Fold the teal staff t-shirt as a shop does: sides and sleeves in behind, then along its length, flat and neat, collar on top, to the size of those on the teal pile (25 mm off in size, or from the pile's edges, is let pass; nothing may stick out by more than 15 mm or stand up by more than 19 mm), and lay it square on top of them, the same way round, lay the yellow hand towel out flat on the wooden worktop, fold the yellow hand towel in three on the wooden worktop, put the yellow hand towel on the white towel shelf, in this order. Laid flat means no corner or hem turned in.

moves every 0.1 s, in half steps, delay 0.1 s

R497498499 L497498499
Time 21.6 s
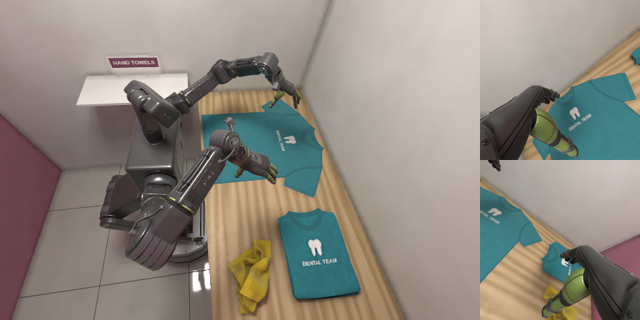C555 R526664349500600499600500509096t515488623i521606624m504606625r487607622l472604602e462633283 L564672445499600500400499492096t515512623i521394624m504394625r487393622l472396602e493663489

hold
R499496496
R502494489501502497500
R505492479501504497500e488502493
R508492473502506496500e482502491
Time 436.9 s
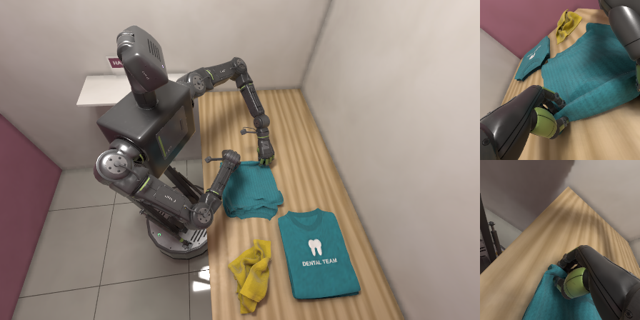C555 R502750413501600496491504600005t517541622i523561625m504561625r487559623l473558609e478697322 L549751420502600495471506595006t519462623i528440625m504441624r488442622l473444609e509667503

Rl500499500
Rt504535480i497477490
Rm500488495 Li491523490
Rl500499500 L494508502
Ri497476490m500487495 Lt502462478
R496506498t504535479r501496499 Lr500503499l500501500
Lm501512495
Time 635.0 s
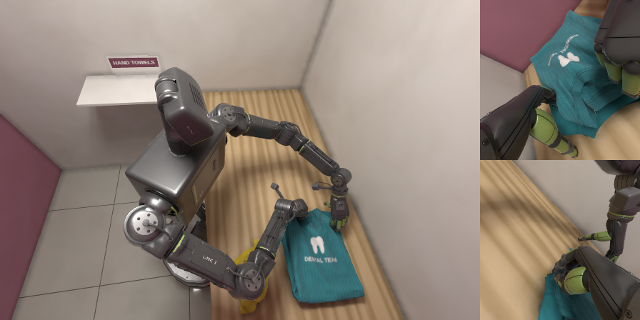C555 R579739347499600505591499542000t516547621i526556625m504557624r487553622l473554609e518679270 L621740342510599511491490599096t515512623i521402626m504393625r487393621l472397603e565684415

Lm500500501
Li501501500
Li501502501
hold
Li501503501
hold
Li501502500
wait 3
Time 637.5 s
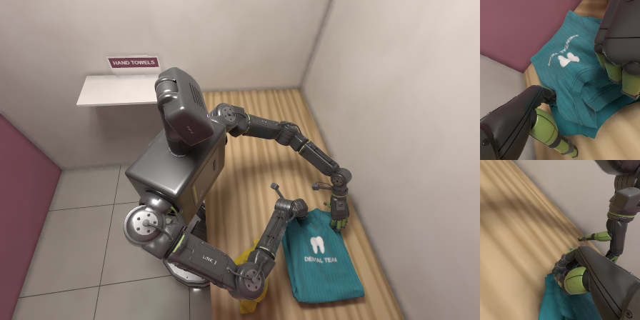C555 R580740347499600505591499542000t516547621i526556625m504557624r487553622l473554609e518679270 L621740342510599510491491599096t515512623i522403626m504394626r487393621l472397603e565684415

L496492501503500501500
L497484499i500501500
L500474500t500494501i499503501m500504499r500505500l500503502
L499464503499502503500t500490502i499503500m500512500r500512500l500504502
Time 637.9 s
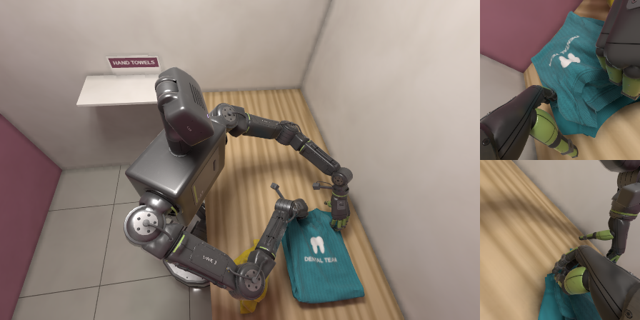C555 R580740347499600505591499542000t516547621i526556625m504557624r487553622l473554609e518679270 L621737342510599511491489599096t515511623i522404626m504394625r487394621l472397603e565682415

L499458506497500507500t500488501i499505499r500513500l500507503
L499460513495500511500t500487500i500506498m500512500r500513500l500510504
L499466520495500511500t500489500i500507499m500512500r500511500l500510503
L496474527495498511500t500498500i500499500m500501500r500505500l500503501
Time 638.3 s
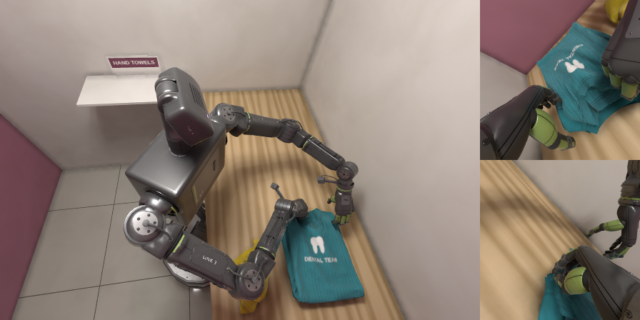C555 R580740347499600505591499542000t516547621i526556625m504557624r487553622l473554609e518679270 L621729346502600508492492599068t515494624i521412625m504412625r488412621l473414610e566679417

L491480530495498511500t501483499i500509500m500506499r500506500l500503500
L487488531497500509500t500497500i500502500m500501500r500504500l499501499
L488490528496500508500t501480498i500511499m500507499r500502500l499499499
L487494523497500507500t499505500i500499500m500502500l500500499
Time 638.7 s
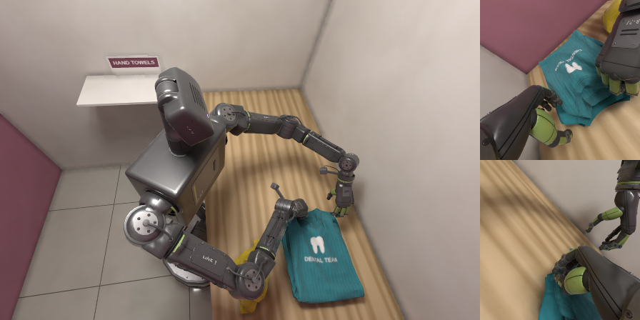C555 R579739347499600505591499542000t516547621i526556625m504557624r487553622l473554609e518679270 L619727351496600505492495600056t515486624i521417625m504414625r488416621l473418611e565679422

L490496517498500504500i500499500l499495498
L492498510
Lt500504500
hold
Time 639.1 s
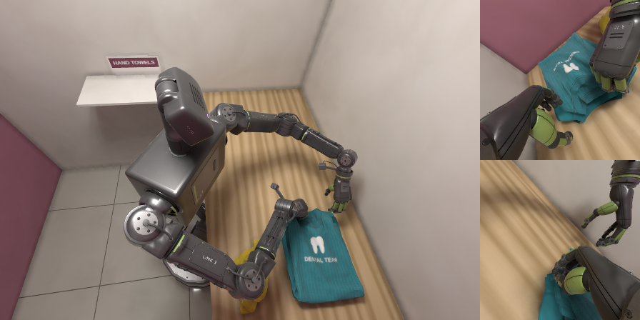C555 R579739347499600505591499542000t516547621i526556625m504557624r487553622l473554609e518679270 L618727354494600504492496600060t515491624i521416625m504415625r488415621l473417611e564679424

hold
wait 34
L497498495500502500500t500496500i500503500m500503500r500504500
L498500489500506500500t500487500i500512500m500512500r500512500l499504498
L497502485498510501500r500512500
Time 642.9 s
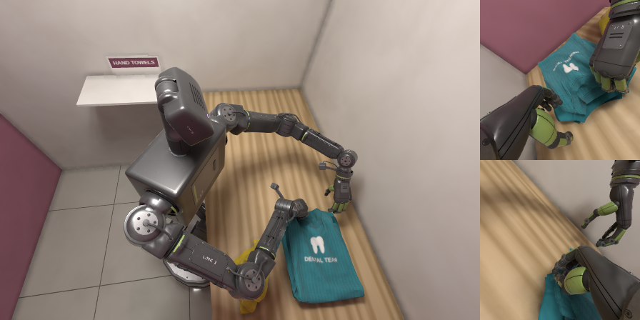C555 R579739347499600505591499542000t516547621i526556625m504557624r487553622l473554609e518679270 L618727353494600504495496600047t515484624i521422626m504422625r488422621l473419611e565679423

L496504481498512501500t500494500i500507500m499508500r500506500l499506498
L497508478497514499500t501490498i500505499m500502500r500504500l500507499
L497510478497516499500t500498500i500503500m500503500l500504500
L498512479497518499500t501489498i500507499l500504500
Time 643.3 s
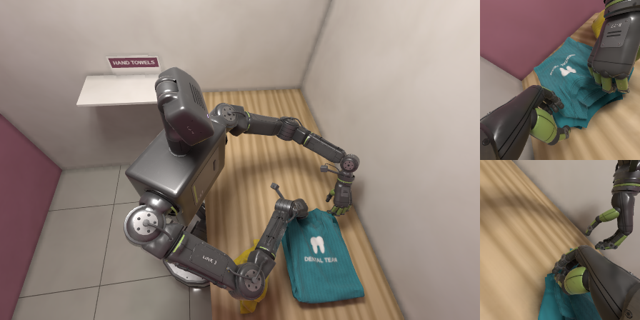C555 R580740347499600505591499542000t516547621i526556625m504557624r487553622l473554609e518679270 L618729349494600502505498600032t515475624i521429625m504427625r488428621l473426609e566680417

L499512481497518499500t502476493i499515497m500508498
L497514485497516499500t500496500i500503500m500501500
L495516486499512498500t499509502i500495501
L495518489500506500500
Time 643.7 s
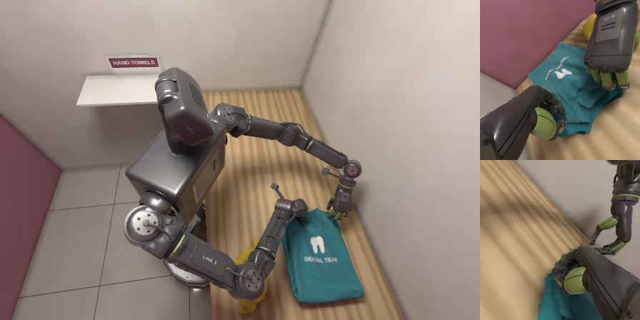C555 R580740347499600505591499542000t516547621i526556625m504557624r487553622l473554609e518679270 L618733345495600501517500599019t516467623i521435625m504431624r488429621l472427609e567681411

L497518492
L495518493
L497516495
L498512497
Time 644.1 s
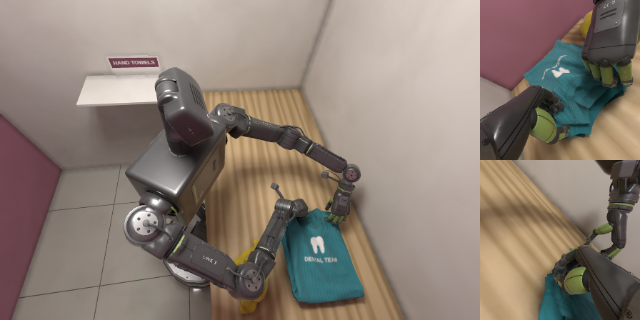C555 R579740347499600505591499542000t516547621i526556625m504557624r487553622l473554609e518679270 L618737344494600501518500598032t515476624i521430625m504430625r488429621l472427609e567683408

L497508499
L497504499
hold
Lm500500501
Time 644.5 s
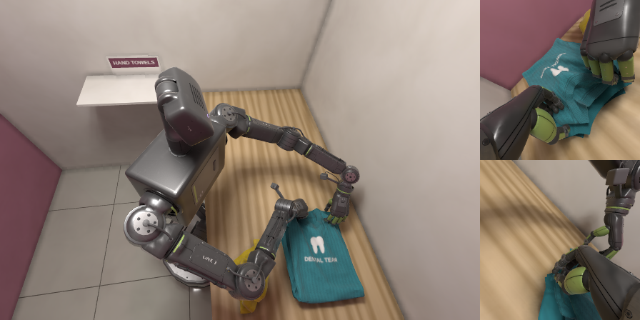C555 R579740347499600505591499542000t516547621i526556625m504557624r487553622l473554609e518679270 L618739344494600501517500598032t515477624i521430625m504430626r488429621l472427609e567683407

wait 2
L497500499
Lm499499500
L496502501
L496502501
hold
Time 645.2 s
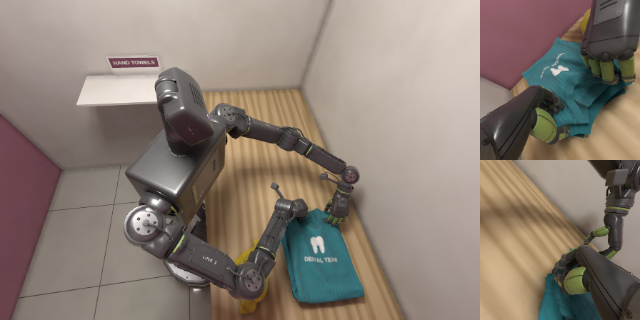C555 R579740347499600505591499542000t516547621i526556625m504557624r487553622l473554609e518679270 L618740344494600501517500598032t515477624i521430625m503429625r488429621l472427609e566683407

L496500498
L496502498
L497502499m501500500
L497502499
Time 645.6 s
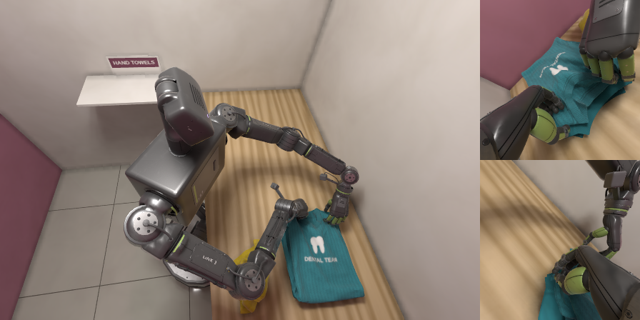C555 R579739347499600505591499542000t516547621i526556625m504557624r487553622l473554609e518679270 L618740344494600501517500598032t515477624i521430625m504429625r488429621l472427609e566684407

hold
L497502499
hold
L497502499
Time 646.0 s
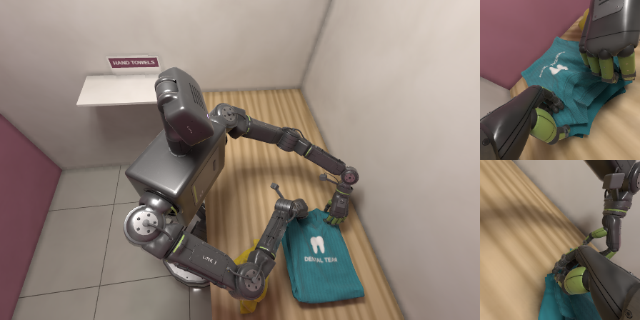C555 R579739347499600505591499542000t516547621i526556625m504557624r487553622l473554609e518679270 L618741344494600501518500598032t515477624i521430625m504430625r488429621l472427609e566684407

hold
L496502501
L496504501
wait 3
L497502502498500501500m499499500
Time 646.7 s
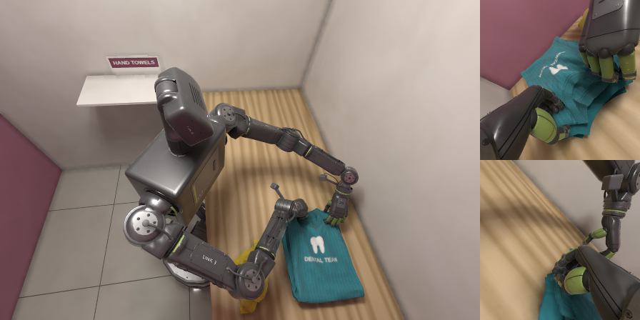C555 R579739347499600505591499542000t516547621i526556625m504557624r487553622l473554609e518679270 L618741343495600501518500598032t515477624i521430625m504430625r488429621l472427609e566684407

L497504502494500502500
L497504502491500501500
L498502504491500501500m500499501
L498502504494500502500
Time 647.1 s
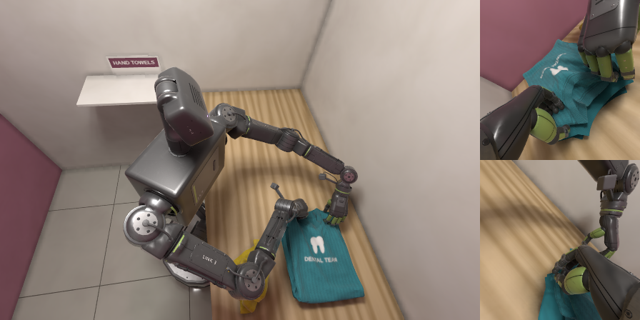C555 R579739347499600505591499542000t516547621i526556625m504557624r487553622l473554609e518679270 L618742344493600494518507598032t515477624i521430625m504430625r488429621l472427609e566685407

L498502501496500501500
L497504499m500499501
hold
hold
hold
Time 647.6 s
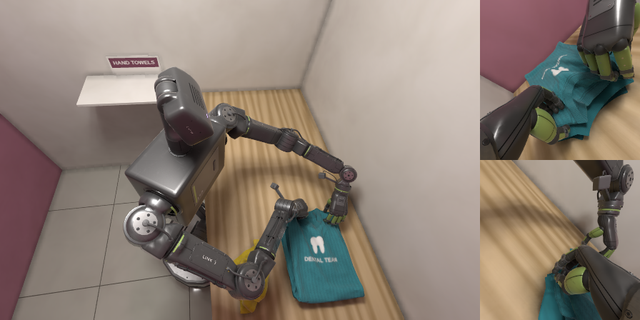C555 R579739347499600505591499542000t516547621i526556625m504557624r487553622l473554609e518679270 L618742344493599492518509598032t515477624i521430625m504430625r488429621l472427609e565686407

hold
L497504499
hold
Lt501500500
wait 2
Lt500496500i500502500m500500501r500506500l500506500
Lt501488498i500506499m500502500
Lt501479494i500511497m500505498
Lt502479493i500511497m500506498r500503500l500503500
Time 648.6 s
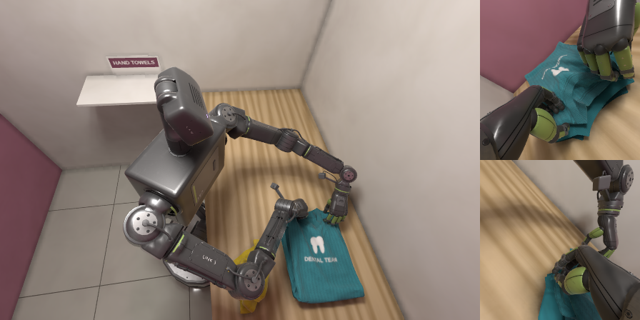C555 R579739347499600505591499542000t516547621i526556625m504557624r487553622l473554609e518679270 L618742343493599492518509598018t516466623i521435624m504432624r488434621l472432609e565686407

L497504502t501485495i500509498m500506499r500503500l500503500
Lt500494498i500504499
L497502502t500499500r500503500l500503500
L497504502t499502501i499502500r500503500l500503500
Lt499505503i500500501m500501501
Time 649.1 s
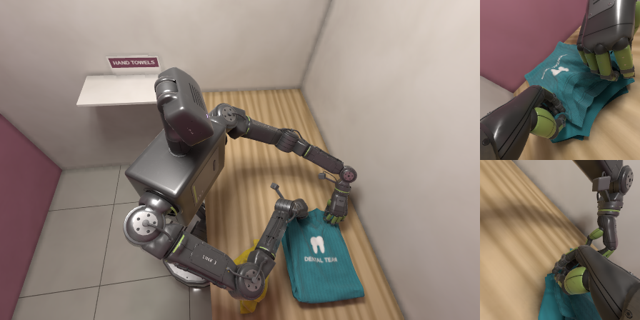C555 R579739347499600505591499542000t516547621i526556625m504557624r487553622l473554609e518679270 L618742343493599492518509598004t517457620i521440623m504436624r488438621l472437609e565686407

Lt499507503i500499501
Lt499504502i500500501m500502501r500502500l500501500
L497506502t500503501i500499501l500502500
Lt500496499i500502500m500503500
Lt501492498i500504499m500504500r500501500
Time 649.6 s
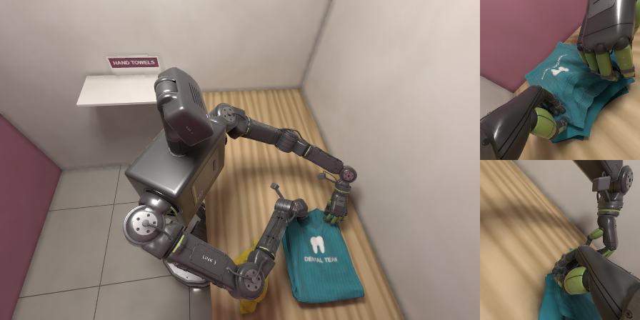C555 R579739347499600505591499542000t516547621i526556625m504557624r487553622l473554609e518679270 L618742343493599492518510598009t516462622i521441624m504437624r488441621l472439609e565686407

L497504502t502483494i500509497m500506499r500501500
Lt503479490i499512495m500508498r500502500l500501500
L496506505t504473485i499517493m501511497l500502500
Lr500502500
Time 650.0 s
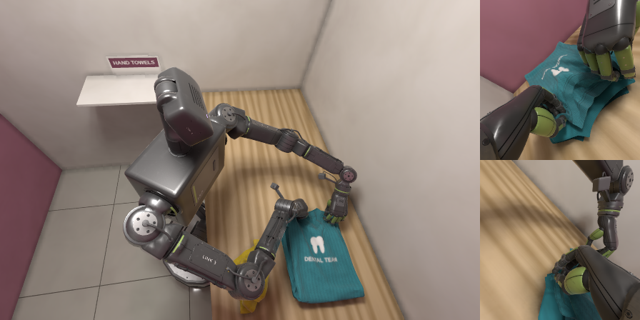C555 R579739347499600505591499542000t516547621i526556625m504557624r487553622l473554609e518679270 L618742343493599492518509598001t516457621i521442624m504440624r488442621l472440609e565686407

Lt504471483i499520492m501510497
Lt504470482i498521491m500511496r500502500l501502500
L496504505i498522491r500502500
Lt505469481m500511496r500502500l500502500
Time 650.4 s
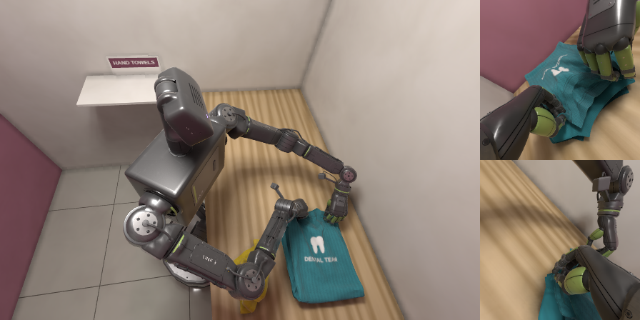C555 R579739347499600505591499542000t516547621i526556625m504557624r487553622l473554609e518679270 L618742343493599492518509598000t516456621i521441625m504442624r488445621l473443609e565686407

Li501523490m501511496r500502500l500502500
Lt504470482i496523490m501512496r500502500l500502500
L497504502l500502500
hold
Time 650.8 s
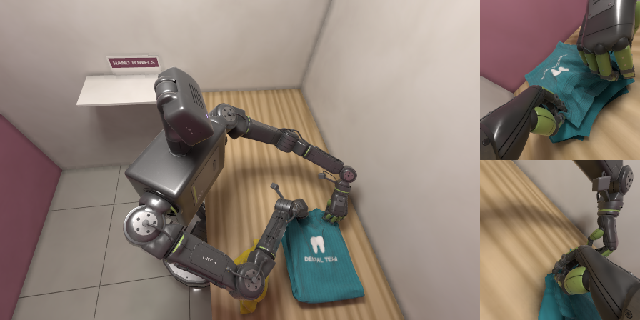C555 R579739347499600505591499542000t516547621i526556625m504557624r487553622l473554609e518679270 L618742343493599492518509598000t515452620i521441626m504444624r488447621l472445609e565686407

Li499525488m500511495r500501500l500501500
Lt506471482i500526488l500501500
Lr500501500
hold
L497498499r500501500
L498498501
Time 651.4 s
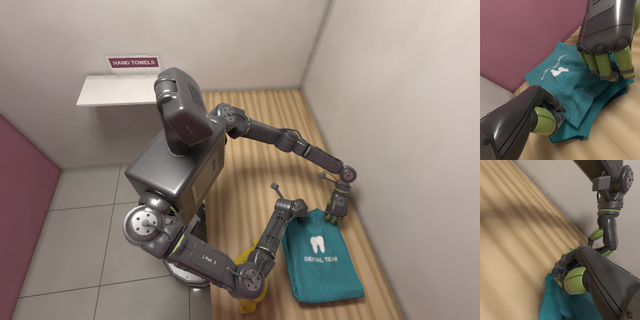C555 R579739347499600505591499542000t516547621i526556625m504557624r487553622l473554609e518679270 L618742343493599492518509598000t514452620i520440626m503444624r488448621l472446609e565686407

L499496503
L499490503m502512495l500501500
L498484501
L498478501
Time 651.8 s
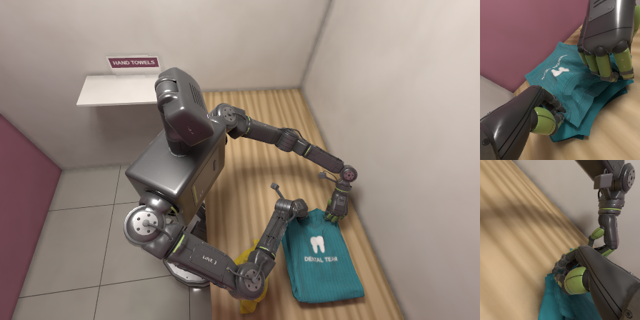C555 R580740347499600505591499542000t516547621i526556625m504557624r487553622l473554609e518679270 L618740344493599492518509598000t515452620i520440626m504444624r488449621l472447609e566685408

L498476501t506471481
L503474501
L507476500
L510480500
